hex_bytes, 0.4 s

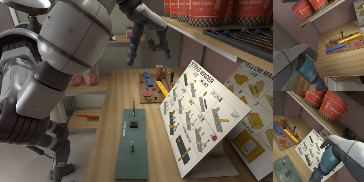R 42 161 541, 0 100 0, 91 0 41, 85, tips 21 -14 152, 22 129 153, 9 55 93. L -248 203 1147, 0 100 0, -91 0 -41, 119, tips 21 14 152, 30 -130 154, 6 -130 154. Camera 1406, -1 47 88, 100 2 0

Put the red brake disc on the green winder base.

91389B8A48008028D16F280388F80B7FA710815800800800800800800800800800000800800800800800800800800800
